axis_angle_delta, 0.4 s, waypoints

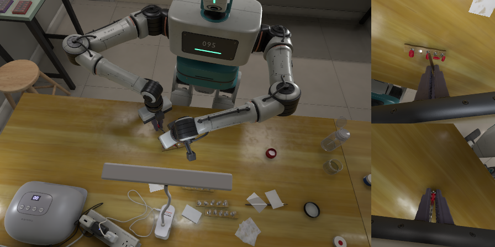R 356 -159 12, -1 0 -100, -72 69 0, 12. L 432 -79 85, -27 -28 -92, 72 -69 0, 7. Base. Camera 801 43 890, -49 -8 -87, -22 98 3

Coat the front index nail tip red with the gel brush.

right position: 0.0 0.0 -0.1; rotation: 0.28 0.95 0.12 0.3; gripper: 1.0
left position: 0.7 0.8 0.8; rotation: -0.86 0.50 -0.01 1.3; gripper: 0.0
base: 0.0 0.0 0.0
